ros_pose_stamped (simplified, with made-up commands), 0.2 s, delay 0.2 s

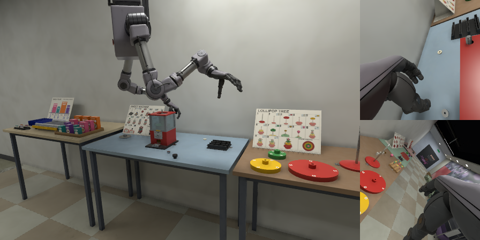R 480 -354 434, 5 -38 -92, 70 -64 30, 96, tips 15 -12 123, 26 105 124, 5 106 125, -16 106 122, -40 102 103. L 327 393 188, -7 -1 -100, -100 0 7, 47, tips 15 -18 125, 23 -79 126, 5 -79 125, -11 -40 66, -27 -38 59. Base. Camera -24 -1388 524, 22 96 -20, 97 -23 -4
right_pose: {position: {x: 0.4796, y: -0.3536, z: 0.4340}, orientation: {x: 0.905, y: 0.376, z: -0.053, w: 0.190}}
right_gripper: {position: 0.0960}
right_thumb: {thumb_x: 0.0150, thumb_y: -0.0121, thumb_z: 0.1231}
right_index: {index_x: 0.0259, index_y: 0.1054, index_z: 0.1244}
right_middle: {middle_x: 0.0050, middle_y: 0.1063, middle_z: 0.1253}
right_ring: {ring_x: -0.0161, ring_y: 0.1062, ring_z: 0.1217}
right_little: {little_x: -0.0397, little_y: 0.1020, little_z: 0.1032}
left_pose: {position: {x: 0.3274, y: 0.3926, z: 0.1880}, orientation: {x: 0.707, y: -0.706, z: -0.019, w: 0.027}}
left_gripper: {position: 0.0465}
left_thumb: {thumb_x: 0.0150, thumb_y: -0.0175, thumb_z: 0.1247}
left_index: {index_x: 0.0234, index_y: -0.0789, index_z: 0.1256}
left_middle: {middle_x: 0.0050, middle_y: -0.0792, middle_z: 0.1254}
left_ring: {ring_x: -0.0113, ring_y: -0.0401, ring_z: 0.0659}
left_little: {little_x: -0.0271, little_y: -0.0377, little_z: 0.0592}
base: {forward: 0.0000, left: 0.0000, turn_left: 0.000}

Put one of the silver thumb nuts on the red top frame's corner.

right_pose: {position: {x: 0.4798, y: -0.3537, z: 0.4342}, orientation: {x: 0.905, y: 0.376, z: -0.053, w: 0.191}}
right_thumb: {thumb_x: 0.0150, thumb_y: -0.0120, thumb_z: 0.1231}
left_pose: {position: {x: 0.2920, y: 0.4057, z: 0.1369}, orientation: {x: 0.550, y: -0.835, z: -0.003, w: 0.001}}
left_gripper: {position: 0.0347}
left_thumb: {thumb_x: 0.0154, thumb_y: -0.0215, thumb_z: 0.1242}
left_index: {index_x: 0.0231, index_y: -0.0725, index_z: 0.1251}
left_middle: {middle_x: 0.0050, middle_y: -0.0728, middle_z: 0.1248}
left_ring: {ring_x: -0.0114, ring_y: -0.0400, ring_z: 0.0660}
left_little: {little_x: -0.0271, little_y: -0.0379, little_z: 0.0592}
base: {forward: -0.0003, left: 0.0000, turn_left: 0.000}
